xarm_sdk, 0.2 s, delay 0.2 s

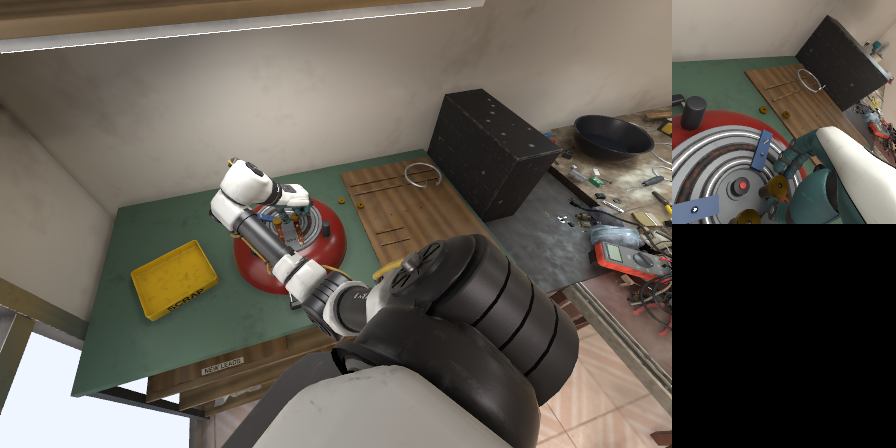R 449 -384 143, 0 0 -100, -22 -98 0, 28, tips 15 25 125, 24 68 126, 7 69 125, -10 40 66, -22 39 60. Base. Head -51 51. Camera 40 -63 732, 40 -49 -78, -78 -63 0
arm.set_servo_cartesian([448.9, -384.1, 143.5, 179.9, -0.1, -12.7])
arm.set_gripper_position(247)
arm.move_thumb(15.3, 25.4, 124.6)
arm.move_index(24.1, 68.1, 125.8)
arm.move_middle(6.8, 68.6, 124.9)
arm.move_ring(-9.9, 39.9, 65.9)
arm.move_little(-21.6, 38.8, 59.8)
base.move(0.0, 0.0, 0.0)
head.move(-51.0, 50.9)

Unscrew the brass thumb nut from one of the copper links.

arm.set_servo_cartesian([448.1, -384.0, 143.7, 180.1, 0.4, -14.0])
arm.set_gripper_position(177)
arm.move_thumb(15.3, 31.4, 124.6)
arm.move_index(24.1, 61.1, 125.8)
arm.move_middle(6.8, 64.6, 125.9)
arm.move_ring(-9.9, 39.9, 65.8)
arm.move_little(-21.3, 38.7, 59.7)
base.move(-0.1, 0.0, 0.0)
